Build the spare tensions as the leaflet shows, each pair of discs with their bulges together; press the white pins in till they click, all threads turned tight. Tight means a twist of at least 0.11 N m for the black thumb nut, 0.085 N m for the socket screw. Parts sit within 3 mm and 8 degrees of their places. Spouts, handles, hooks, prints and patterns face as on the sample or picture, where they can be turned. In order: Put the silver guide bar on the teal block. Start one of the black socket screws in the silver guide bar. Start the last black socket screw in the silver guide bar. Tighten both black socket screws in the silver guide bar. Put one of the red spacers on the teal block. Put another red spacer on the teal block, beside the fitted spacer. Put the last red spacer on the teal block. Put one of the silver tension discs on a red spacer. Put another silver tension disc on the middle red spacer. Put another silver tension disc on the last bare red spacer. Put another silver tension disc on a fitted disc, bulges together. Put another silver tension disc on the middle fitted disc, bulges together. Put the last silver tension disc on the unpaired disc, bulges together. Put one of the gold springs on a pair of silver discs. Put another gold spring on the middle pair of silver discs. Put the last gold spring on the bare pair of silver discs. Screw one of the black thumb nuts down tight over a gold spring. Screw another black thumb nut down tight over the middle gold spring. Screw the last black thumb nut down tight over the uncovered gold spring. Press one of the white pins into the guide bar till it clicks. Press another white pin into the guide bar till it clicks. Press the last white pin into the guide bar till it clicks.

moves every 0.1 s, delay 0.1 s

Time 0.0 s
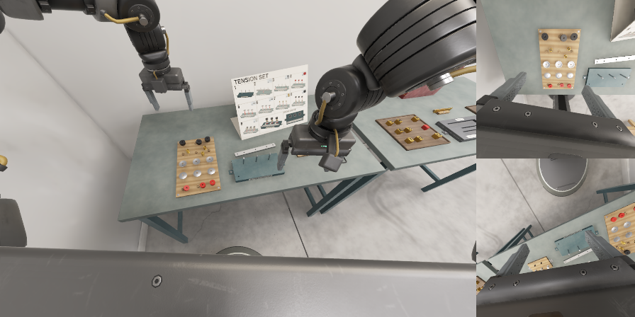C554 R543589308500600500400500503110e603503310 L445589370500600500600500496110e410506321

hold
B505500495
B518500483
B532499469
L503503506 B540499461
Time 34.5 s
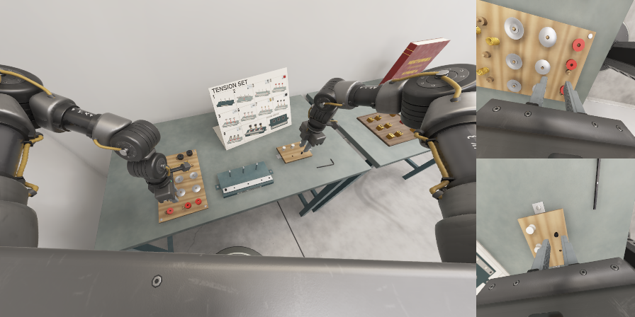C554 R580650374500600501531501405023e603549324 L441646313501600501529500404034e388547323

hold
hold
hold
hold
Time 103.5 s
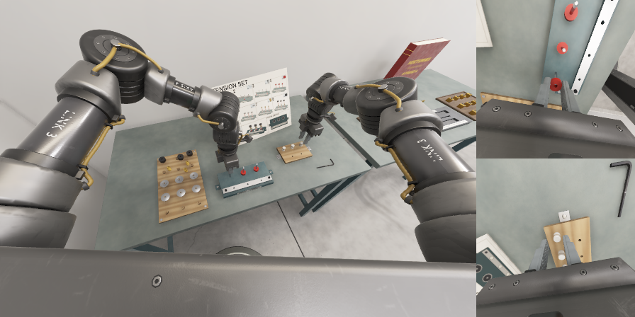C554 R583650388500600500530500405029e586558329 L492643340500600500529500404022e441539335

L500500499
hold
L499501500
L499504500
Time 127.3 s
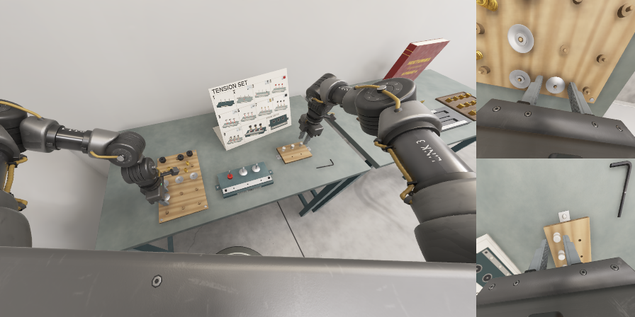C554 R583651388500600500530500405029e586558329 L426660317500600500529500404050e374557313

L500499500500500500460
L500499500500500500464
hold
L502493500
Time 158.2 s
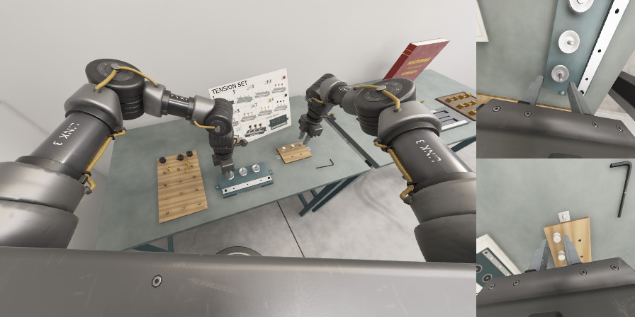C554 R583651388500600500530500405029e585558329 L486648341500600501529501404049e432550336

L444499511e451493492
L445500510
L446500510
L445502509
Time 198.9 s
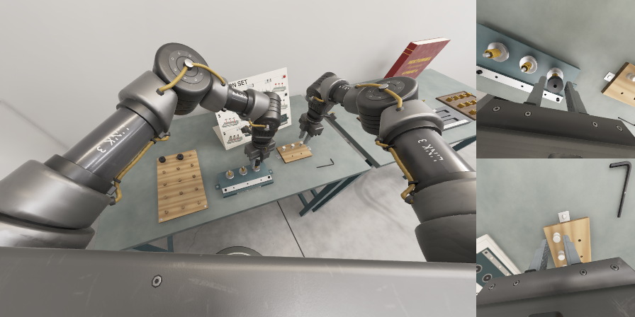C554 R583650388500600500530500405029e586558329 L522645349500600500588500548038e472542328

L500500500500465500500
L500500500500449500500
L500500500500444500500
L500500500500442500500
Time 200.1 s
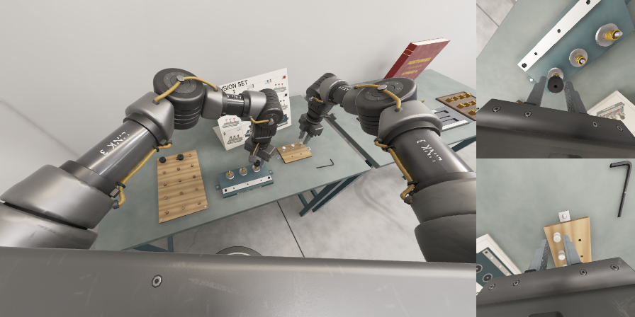C554 R583651388500600500530500405029e586558329 L522646349500600500414500551038e468554330

L500499500500443500500e500499499
L500499500500443500500e499500499
L500499500500443500500e500501500
L500501500500442500500e500501499
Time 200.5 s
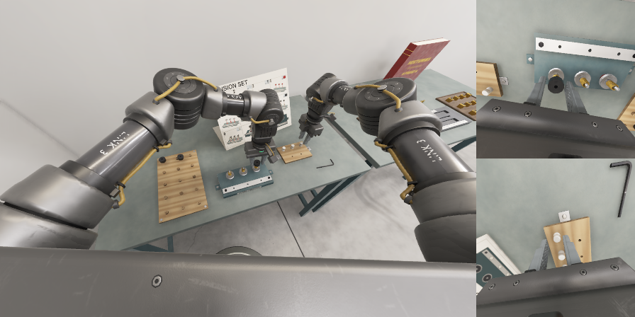C554 R583651388500600500530500405029e586558329 L522646349500600500404500472038e468554330

L500500500500442499500e499499501
L500499500500443499500e498500501
L500499500500443500500e500501499
L499502499499442500500e502499500
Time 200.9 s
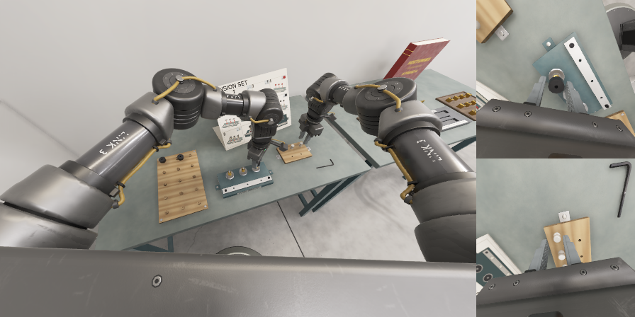C554 R583651388500600500530500405029e586558329 L522646349501600500457501410038e468554330

L500499500500442500500
L500499500500443500500e500500500
L500500499500443500500e501498499
L500500500500455500500
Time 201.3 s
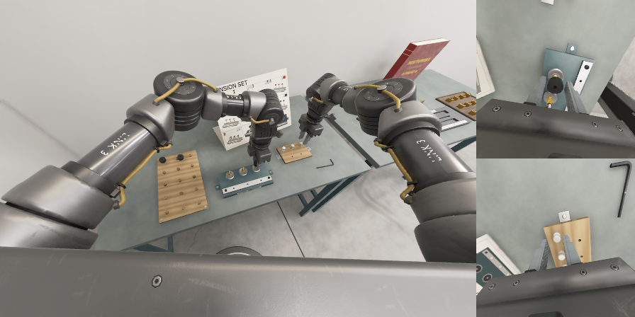C554 R583651388500600500530500405029e586558329 L522646349500600500538500408038e468554330

L500500499500478500500
hold
L499500500500499499500
hold
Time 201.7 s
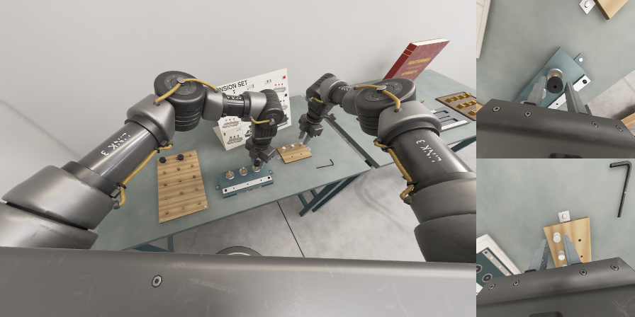C554 R583651388500600500530500405029e586558329 L522646349500600500572500430038e469555330

L500500500500500500500
hold
hold
L500499500500500500462
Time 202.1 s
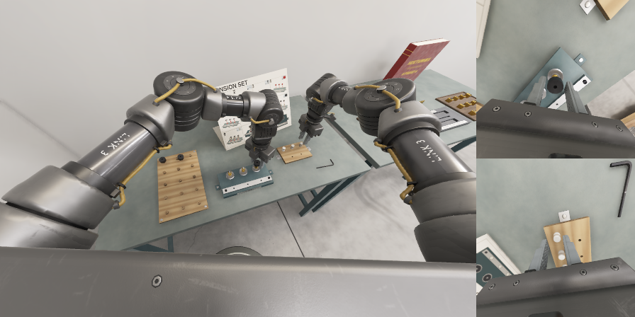C554 R583651388500600500530500405029e586558329 L522646349500600500572500431038e468555330

hold
hold
hold
hold
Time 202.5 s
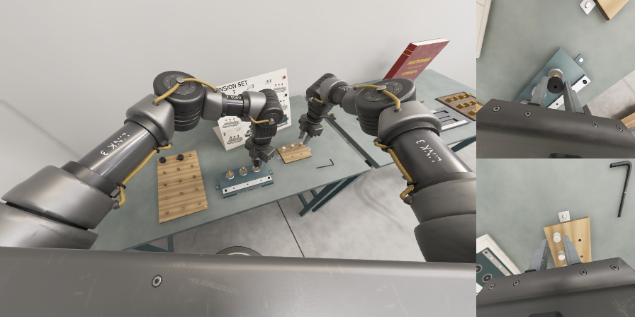C554 R583651388500600500530500405029e586558329 L522646349500600500572500431029e468555330

hold
L500500500500513500500e502493500
L500500500500535500500
L500500500500551500500
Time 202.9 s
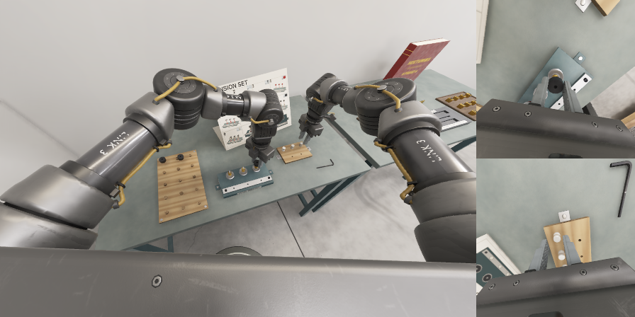C554 R583651388500600500530500405029e586558329 L522646349500600500562500422028e469554330

L500500500500557500500
L500500500500557500500e507482497
L500500500500558501500e506489498
L500500500500558501500
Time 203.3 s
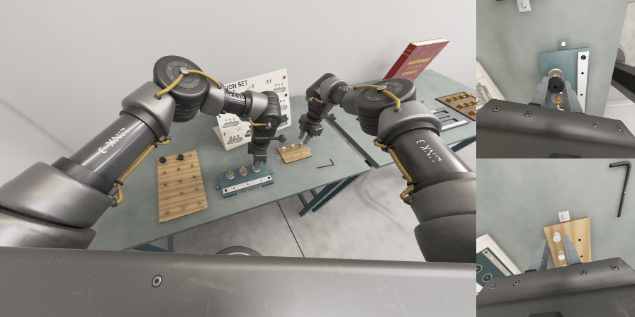C554 R583651388500600500530500405029e586559329 L522646349500600499486500401028e470548330

L500500500500558500500e500498500
L500500500500558500500e499500501
L500500500500557500500e499502501
L500500500500557500500e500503500
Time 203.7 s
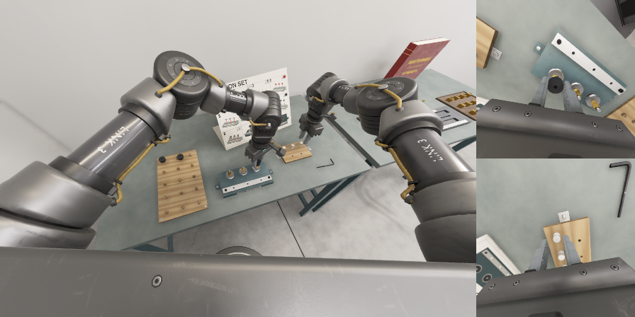C554 R583650388500600500530500405029e586558329 L522645349500600499417499445028e471546329

L501500501500557500500e500502501
L501500501500558500500e501500500
L501500501500557500500e501499500
L501500501500557500500e501498500
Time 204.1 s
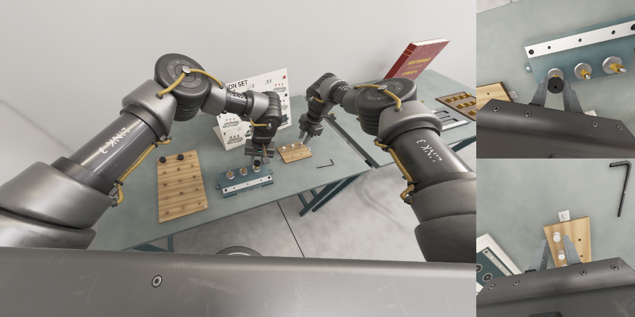C554 R583650388500600500530500405029e586558329 L522646349500600499403500525028e471547330

L501500501500557500500e501498500
L501500501501557500500e499499501
L501500500501557500500e500499500
L501500500500558500500e499500501
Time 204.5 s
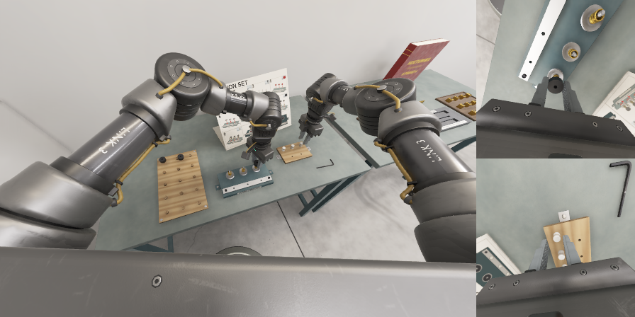C554 R583651388500600500530500405029e586558329 L522646349500600500453500588028e471546329

L501500500500557500500e499500501
L502499500500558500500e501499500
L502499500500558500500e502499499
L502499500500558500500e499500501
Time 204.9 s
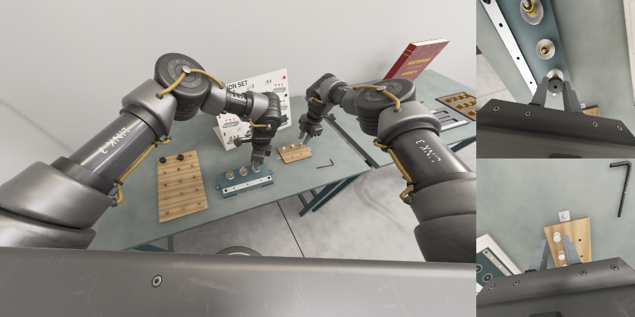C554 R583651388500600500530500405029e586559329 L522646349499600500534500594028e471547329

L501499500500558500500
L501499500500545500500
L501499500500522500500
hold
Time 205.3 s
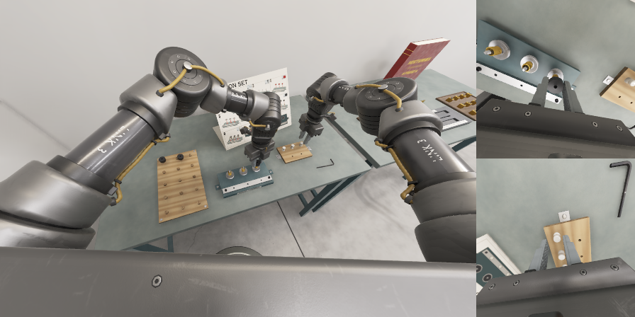C554 R583650388500600500530500405029e586558329 L522645349500600500587500549028e472544329

hold
L501499499500500500510
L501499499500500500509
hold
hold
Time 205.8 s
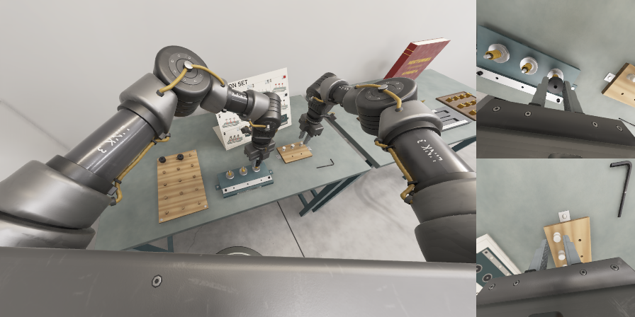C554 R583650388500600500530500405029e586558329 L522645349500600500588500547032e472544328

L500500500500495500500
L500500501500476500500
L499500500500455500500
L499500500500444500500
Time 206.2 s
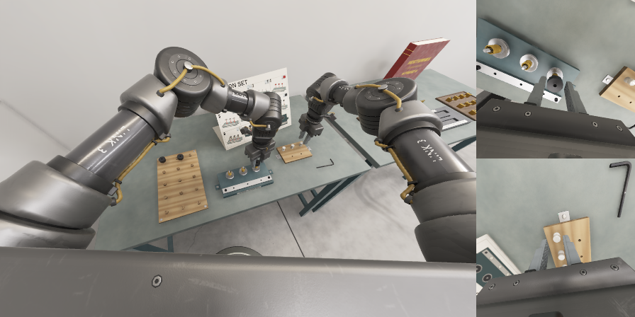C554 R583650388500600500530500405029e586558329 L522645349500600500580500559037e472545329

L500500500500441500500
L500500500500440499500
L500500500500441500500
L499500500500441500500e497510501
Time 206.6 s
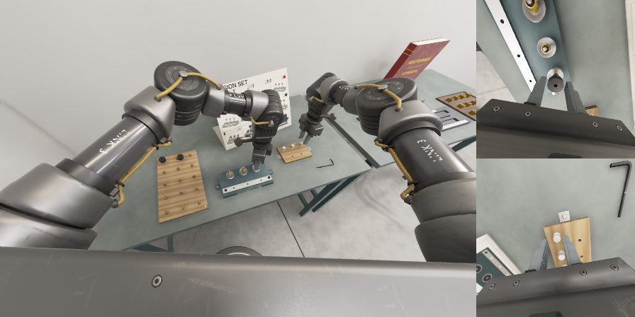C554 R583650388500600500530500405029e586558329 L522645349500600500510500599037e469551330

L500500499500442500500e499503500
L500500499500441500500e501499501
L500500500500441500500e500500500
L500499500500441500500e500498500
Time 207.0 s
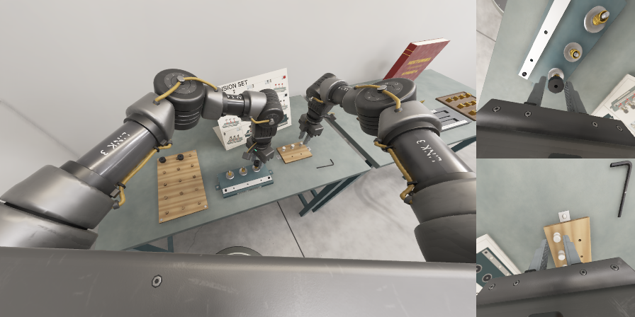C554 R583651388500600500530500405029e586558329 L522646349500600499432500573037e469554330

L500500500500442500500e501499500
L500500500500441500500e500501500
L500500499500441500500e501501501
L500500500500442500500e500500500
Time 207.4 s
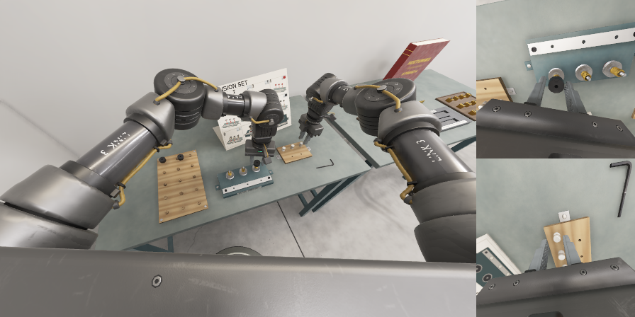C554 R583651388500600500530500405029e586558329 L522646349500600500400500496037e469554330

L500500500500441500500e500500500
L500500500500441500500e500502500
L499499500500441500500e501498501
L499500500500441500500e500498500
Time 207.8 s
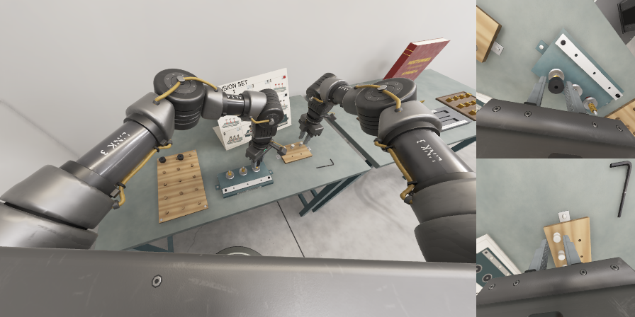C554 R583651388500600500530500405029e586558329 L522646349500600500437500423037e469554330

L500500500500441500500e501500500
L500500499500440500500e500502500
L500499500500441500500e501498500
L500500500500441500500e500501499
